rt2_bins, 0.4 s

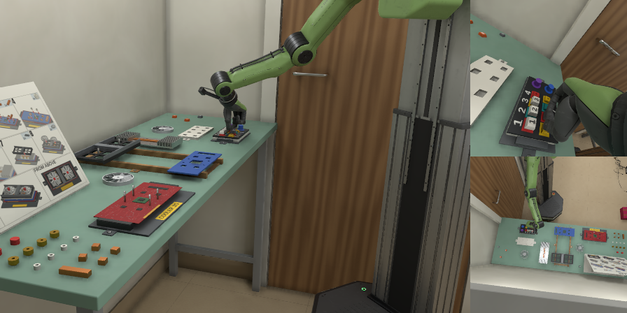R 322 -527 34, -4 -6 -100, -87 -50 7, 0, tips 17 40 105, 20 50 107, 7 43 69, -10 40 61. Base. Camera 1208 1003 454, -49 -83 -28, -87 50 3

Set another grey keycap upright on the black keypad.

0 127 130 154 121 133 127 222 127 115 131 126 143 130 128 128 131 128 128 132 128 128 128
